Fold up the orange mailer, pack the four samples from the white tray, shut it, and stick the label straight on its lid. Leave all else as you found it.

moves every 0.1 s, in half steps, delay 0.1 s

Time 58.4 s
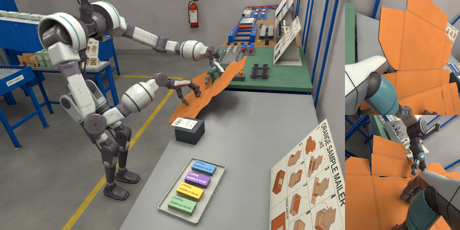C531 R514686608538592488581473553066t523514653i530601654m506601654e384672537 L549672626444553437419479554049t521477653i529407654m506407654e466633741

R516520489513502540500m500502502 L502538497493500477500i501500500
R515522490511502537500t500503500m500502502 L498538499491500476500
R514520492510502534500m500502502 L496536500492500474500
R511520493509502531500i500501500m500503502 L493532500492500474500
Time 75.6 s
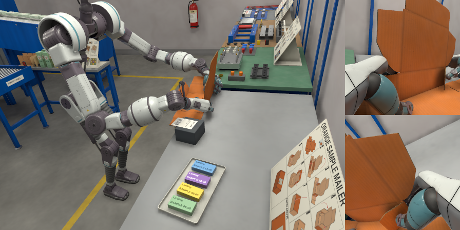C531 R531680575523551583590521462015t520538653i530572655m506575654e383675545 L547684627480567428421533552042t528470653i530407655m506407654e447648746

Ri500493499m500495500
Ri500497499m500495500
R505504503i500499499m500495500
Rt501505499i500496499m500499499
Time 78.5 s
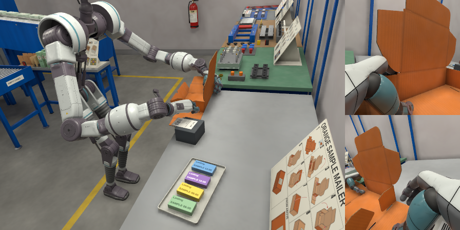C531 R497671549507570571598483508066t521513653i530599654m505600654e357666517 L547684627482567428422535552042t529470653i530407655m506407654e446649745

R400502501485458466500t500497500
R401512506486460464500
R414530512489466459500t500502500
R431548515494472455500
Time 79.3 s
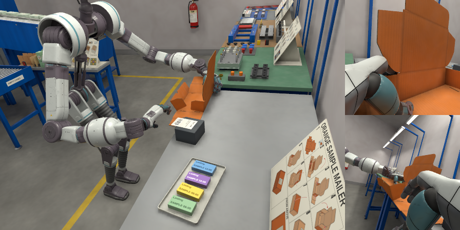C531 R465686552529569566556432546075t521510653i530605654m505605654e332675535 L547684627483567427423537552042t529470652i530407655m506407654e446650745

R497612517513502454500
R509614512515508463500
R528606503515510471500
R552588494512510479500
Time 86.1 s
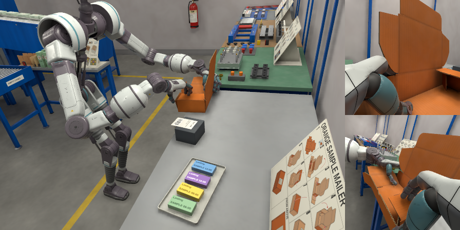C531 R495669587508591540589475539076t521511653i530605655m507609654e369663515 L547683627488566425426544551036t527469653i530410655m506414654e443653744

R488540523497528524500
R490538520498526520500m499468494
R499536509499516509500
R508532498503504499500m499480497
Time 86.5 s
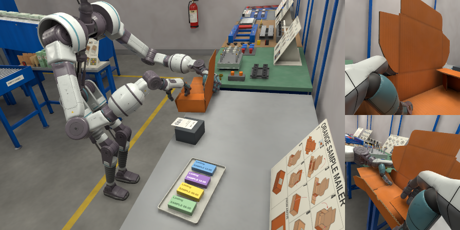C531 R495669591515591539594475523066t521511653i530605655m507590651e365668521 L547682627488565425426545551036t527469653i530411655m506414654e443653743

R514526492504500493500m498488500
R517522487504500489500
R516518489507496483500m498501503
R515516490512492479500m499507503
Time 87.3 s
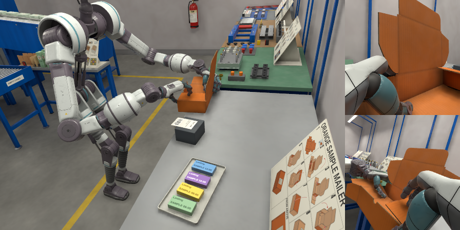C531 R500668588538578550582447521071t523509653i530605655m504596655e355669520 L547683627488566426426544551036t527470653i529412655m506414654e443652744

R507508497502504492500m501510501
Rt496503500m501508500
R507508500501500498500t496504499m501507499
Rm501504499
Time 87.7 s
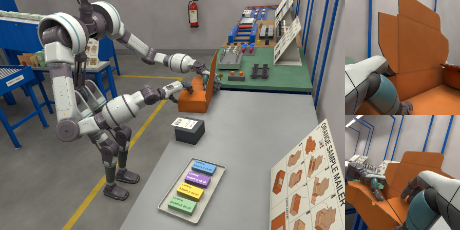C531 R500668587541576550580444519077t523508653i530605655m505606656e353669521 L547683627489566426426544551036t527469652i529411655m506414654e443653744

R504510500
Rt496504500m500501499
R506508501500498504500t496504500m500499499 L492524493479504492500
R509510501499498509500 L492524493478504487500
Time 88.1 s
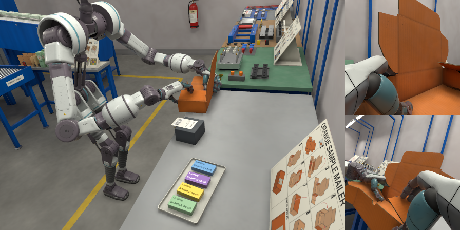C531 R500669587541576550581444519077t522510653i530605655m506609654e353669521 L547683627490566426427546551036t527469652i529411655m506414654e442653744

R513512498501496514500m500498500 L492526493478502489500
R515514498500496519500m500498501
R515518498503496527500t497504501m500497501
R515520498504498533500
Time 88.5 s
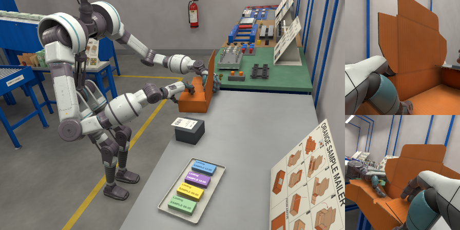C531 R501670587529581552587456521075t521511653i530605655m506607655e359667519 L547682627491566425430549551035t528468652i529411656m506414654e441655743

R514520496503500530500
R510518494502504524500m499498500
R511518493501506522500
R509516493501504522500
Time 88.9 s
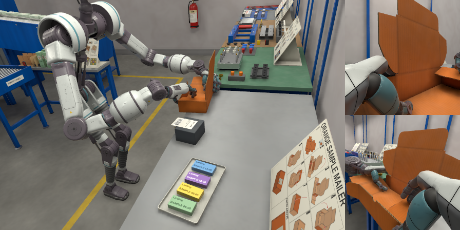C531 R502672586514583554594472518073t521511654i530605655m507606655e366666518 L547683627491566426429549552035t528468652i529411656m506414654e441654743

R495516497494494515500m498498500
R477516503485480510500t497502499
R477512503483474506500
R488506500483474501500t502498500
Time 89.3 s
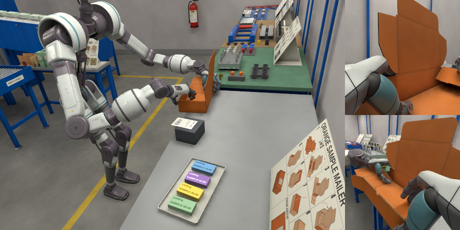C531 R498674586503588548593481530071t519514653i530605655m505606655e370662514 L547683627491566426429549552035t528468652i529411656m506414654e441654743

R495506497483474501500t502497500
R496506495486476501500t502497500m500498499
R498504499492484502500
R500504500
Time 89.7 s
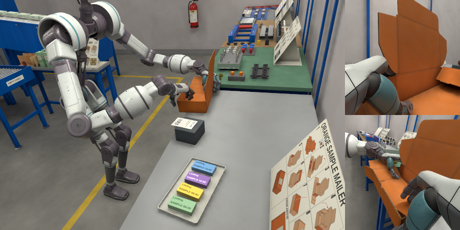C531 R496675585497592538587484546074t521511653i530605655m505606654e375658510 L547683627492566426429549551035t528468652i529411656m506414654e441654743

Rm500497500
hold
R504504500499498502500t501502500i500499500m500499500
R515504495489480498500t501505500i500496500
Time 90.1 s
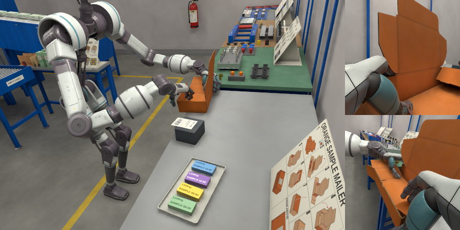C531 R496675585496592538587484547074t521511653i530605655m505606654e376658510 L547683627492566426429549551035t528468652i529411656m506414654e441655743

R525504489478458494500t500508500i500492500m501500500
R535502488474450494500t500510500i500490500
R539506488476450493500t500511500i500489500
R544508489475450492500t500510500i500495500m499500500
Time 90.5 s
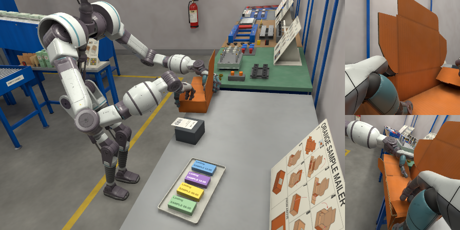C531 R501675582492598520565490575058t521522653i530594655m507606654e391650508 L547683627492566426429549551035t528468652i529411656m506414654e441655743

R545510487472452493500t500502500i500495500
R540512487472456493500t500501500i500499500
R534518485471462494500t500502500
R528524489469474498500t500504499i499495499m500498500
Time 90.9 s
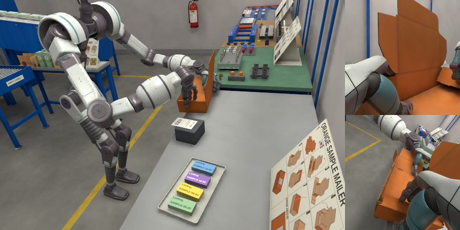C531 R509678578495600497536504593053t521526653i530592655m506606654e406642510 L547683627492566426429549551035t528468652i529411656m506414654e441654743

R522526494468484502500
R513518498479492504500t500503499i499494499m500497500
Rt500502500
R503504499497502501500i500497500
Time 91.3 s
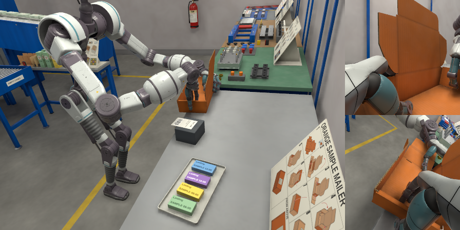C531 R512681577494598482528519594045t522530652i530588654m506604654e413639512 L547683627492566426429549551035t528468652i529411656m506414654e441654743

Rt500501500i500497500m500499500
Rt500501500i500496500m500498500
R504504500t500502500
Ri500496499
Rt500502500i500496499m500498500
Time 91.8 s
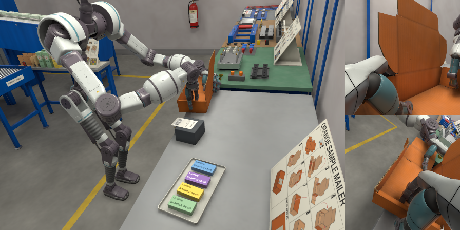C531 R512681577494598481529520594042t522532652i530587655m506602654e413638512 L547683627492566426429549551035t528468652i529411656m506414654e441654743

R503514502492500502500i500496499
R506524506481500505500t500501500
R506522506483500506500t500501500i500496500m500499500
R505514503490500506500t500501500
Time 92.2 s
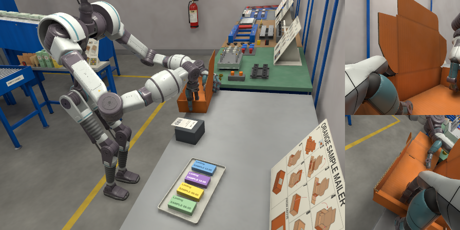C531 R512684577491596472528529591038t522533652i530583654m506600654e416637514 L547683627492566426429549551035t528468652i529411656m506414654e441655743

R503510499493500503500t500502500m500499500
R503510499495500501500i500498500m500499500
R501510498t500502500i500498500
R501510498502500501500i500498500m500499501
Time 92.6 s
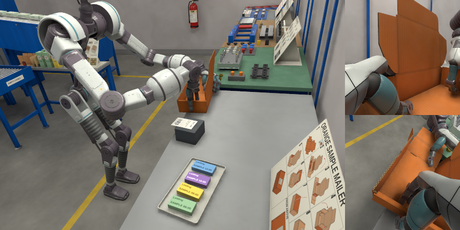C531 R512684577491595469528532591034t522535652i530581654m506598653e418637515 L547683627492566426429549551035t528468652i529411656m506414654e441654743

R502510497t500502500i500498500m500499501
R502508497503500499500i500498500m500499501
R500508496503500499500t500502500i500497500m500499501
Rm500499500
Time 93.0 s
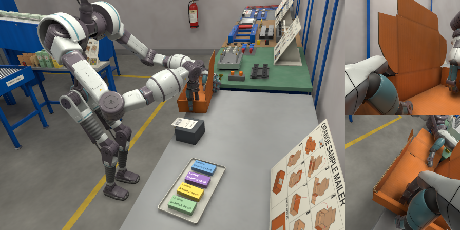C531 R512684577492596472528529591031t522537652i530581654m506597654e416638514 L547683627492566426429549551035t528468652i529411656m506414654e441654743

R502508497503500502500m500499500
R502508497504500500500m500499500
hold
R501506494503500499500
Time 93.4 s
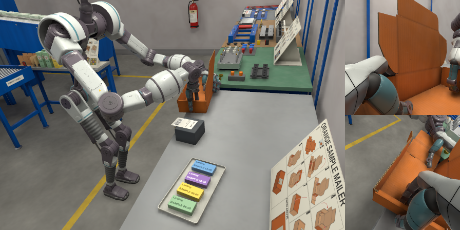C531 R512684577492596474528527592030t522538652i530580654m506595654e415638514 L547683627492566426429549551035t528468652i529411656m506414654e441654743

R501506494507500500500
R501506494511500497500
R501506494512500495500
R500506493514502496500
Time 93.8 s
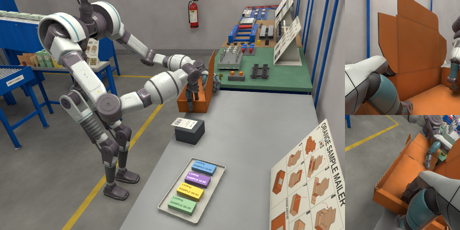C531 R512684577494598481529520594030t522538652i530581655m506595654e412640513 L547683627492566426429549551035t528468652i529411656m506414654e441654743

R501506494514500496500
R501504494514500496500
R501504494514500496500t500503499i500494499m500498500
R501504494514500496500t500504499
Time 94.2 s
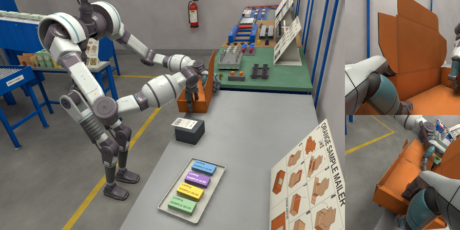C531 R511684576497600491529510595029t522538652i530581655m506595654e408642512 L547683627492566426429549551035t528468652i529411656m506414654e441654743

R501502494514500496500t500505499i500493498m500498500
R501502494514500496500t500504499i499492498m500498500
R501502494514500496500t500504499i499491498m500498500
R501502494514500496500t500504499i500490497m500498499
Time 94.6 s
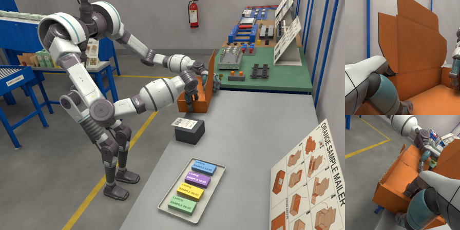C531 R511684576500600501530499596023t522543651i530581655m506592654e404644511 L547683627492566426429549551035t528468652i529411656m506414654e441655743

Rt500505499i500489497m500498499
Rt500505499i500489497m500498500
Rt500505499i499488497m500498500
Rt500506498i499488497m500498500
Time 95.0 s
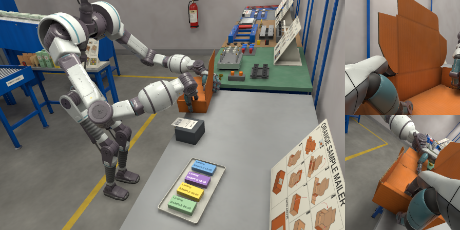C531 R511684576501600504530496595018t522545651i530579655m506590654e403645511 L547683627492566425429549551035t528468652i529411656m506414654e441655743

Rt500508498i500487497m500497500
Rt501509497i500487496
Rt501510497i500487496m500497500
R503502499505500499500t501511496i499486495m500497499
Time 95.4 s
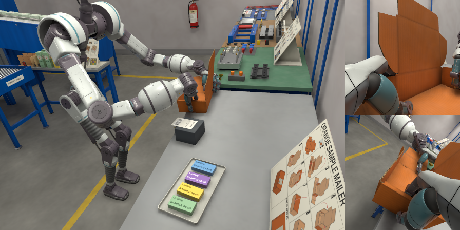C531 R511684575501600504530496595014t522547651i530576655m506586653e403645511 L547683627492566425429549551035t528468652i529411656m506414654e441655743

R503500499508500498500t501512496
R503500499511500497500t501513496i500487496m500498499
R504500500511500497500t502513496
R504500500511500497500t502514495i500488496m500498500
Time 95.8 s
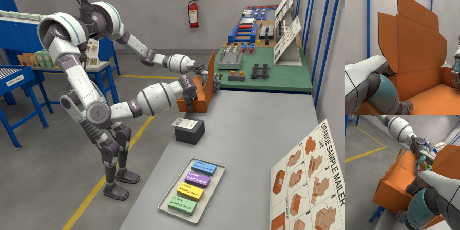C531 R511684575503599511530488595009t522548651i530573654m506584652e400647511 L547683627492566425429549551035t528468652i529411656m506414654e441655743

R503500499511500497500t501516494i499486495m500497500
Rt501517494
R503500502503498499500t502518494i499484495m500498500
Rt502518493i500483494m500498500
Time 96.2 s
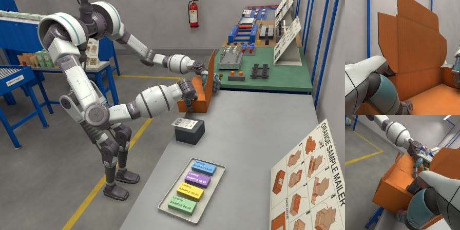C531 R511684575505599516529483594007t522549651i529573655m506581652e399648511 L547682627492566425429549551035t528468652i529411656m506414654e440655743

Rt502520492i500481493m500497499
Rt502522491i499480492m500497499
R504504505492500502500
R506506506480500507500
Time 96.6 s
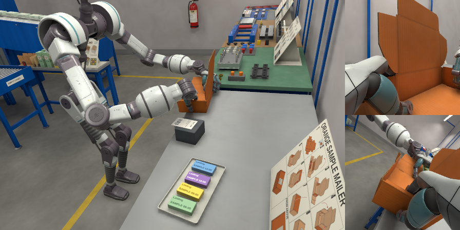C531 R511684575505599514530485594005t522550651i529573655m506578652e399648511 L547683627492566425429549551035t528468652i529411656m506414654e441655743

R508510507473500510500
R508514507472500509500
R508516507472500509500
R508520507471500510500
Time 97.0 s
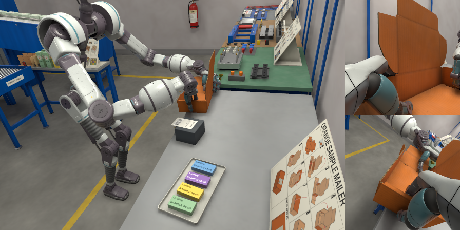C531 R511684575499600495530505595005t522549651i528572654m506577651e406643511 L547683627492566426429549551035t528468652i529411656m506414654e441655743

R506522506473500510500
R505524503480500507500
R504524500488500505500t503525490
Rt503524490i501481493
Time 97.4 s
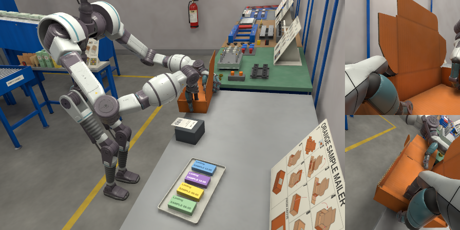C531 R511685576494598482530519593006t521547652i528571654m506577651e412640513 L547683627492567426429549551035t528468652i529411656m506414654e441654743

hold
hold
R503520499t502522492i499483494
R503518499t501510497i499492498
R503516499t499500500i499500500
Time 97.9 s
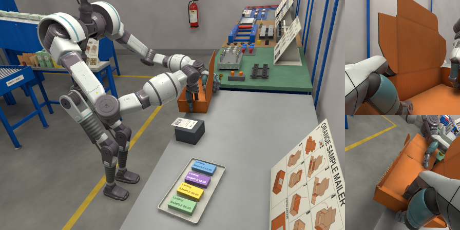C531 R512685576494598481530520593007t522546652i529571654m506577651e412640513 L547683627492567426429549551035t528468652i529411656m506414654e441654743

R504514498i500501500m500501500
R504512498t500500499
R504502500500500500500i501501499m500502500
R504500500t500499499i500502499m500503500
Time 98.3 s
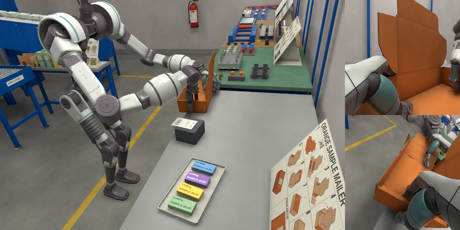C531 R512685576494598481530520593011t522544652i530573654m506579651e412640513 L547683627492566426429549551035t528468652i529411656m506414654e441655743

R504498500t500494500i500506500m500506501
R504496500t500490501i500508500m500506502
R503494502502502501500m500505502
R503480499508500498500
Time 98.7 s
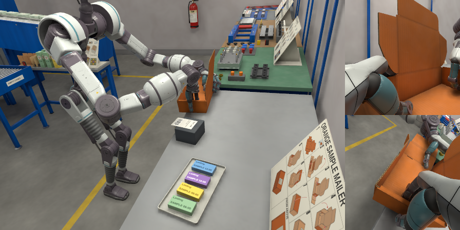C531 R512684576494598481530520593027t522536652i530581654m506585653e412640513 L547683627492566425429549551035t528468652i529411656m506414654e440655743

R502462497516498496500i500500501m500500501
R502454497520498493500m500499501
R502456497522500494500m500498500
R503456495524500495500m500497500
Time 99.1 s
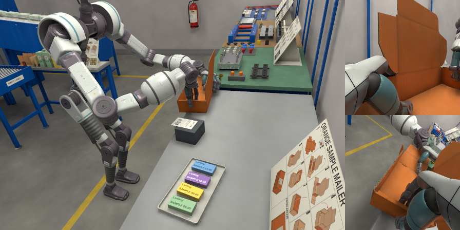C531 R512674576499600495530505595028t522534653i530582655m506585654e408640510 L547683627492566425429549551035t528468652i529411656m506414654e440655743

R503460495525498494500m500497500
R499474486527498493500
R496486475530500492500
R496498467533500492500
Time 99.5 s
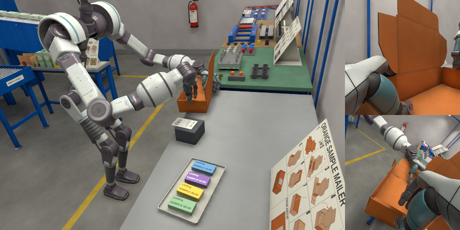C531 R511666574505599515529484594027t522534653i530581655m506582654e402643508 L547683627492566425429549551035t528468652i529411656m506414654e441655743

R495504469530500492500
R498506480519500495500
hold
hold
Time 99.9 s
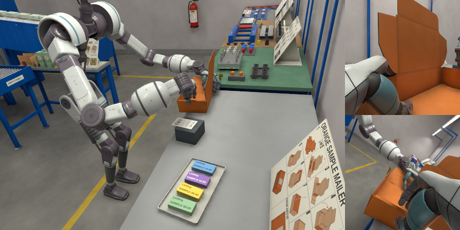C531 R510666570509595530528469591027t522534653i530581655m506582654e396646508 L547683627492566425429549551035t528468652i529411656m506414654e440655743

hold
hold
hold
R504514500
R504524500499498502500
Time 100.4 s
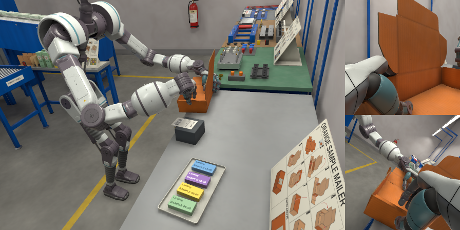C531 R510666570509595529528469591027t522534653i530581655m506582654e396647508 L547683627492566425429549551035t528468652i529411656m506414654e440655743

R502528501
R502524501502498501500
R502530501
R503534499
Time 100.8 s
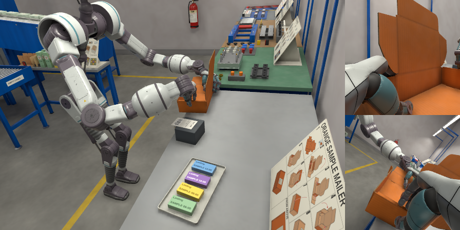C531 R510669570509595531527468591027t522534653i530581655m506582653e396648509 L547683627492566426429549551035t528468652i529411656m506414654e441654743

R502534501m500500502
R501534503
R501534503495500504500m500498503
Ri500500499
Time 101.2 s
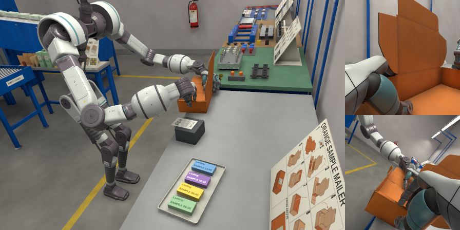C531 R510670570510594532527466590028t522534653i530582655m505583653e395648509 L547683627492566426429549551035t528468652i529411656m506414654e441654743

R502532501
Rm501498503
hold
R502528501t500496501i500504501m501502504
R502500501t500492501i500507501m501506504
